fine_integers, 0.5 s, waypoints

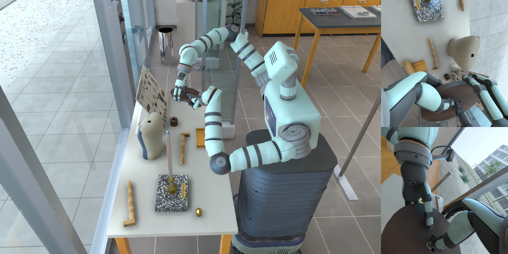R 529 -112 395, 0 0 -100, 51 86 0, 54, tips 13 6 104, 18 72 105, 4 72 105. L 497 -114 387, 52 -86 0, 1 0 100, 7, tips 13 -29 104, 19 -48 106, 3 -49 105. Base. Camera 522 1017 1142, -2 -77 -64, -100 4 -1
52925,-11177,39516,-8252,-30305,15,5375,1260,586,10448,1835,7211,10538,358,7230,10535,49658,-11433,38659,15280,4336,4159,695,1313,-2908,10442,1854,-4821,10586,288,-4904,10475,0,0,0

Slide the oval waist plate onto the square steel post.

52915,-11199,41871,-8256,-30310,25,5340,1262,560,10448,1735,7213,10538,363,7212,10537,49638,-11423,38685,15270,4334,4160,0,1546,-4523,9837,1700,-3597,10172,327,-4353,10218,2,-10,2
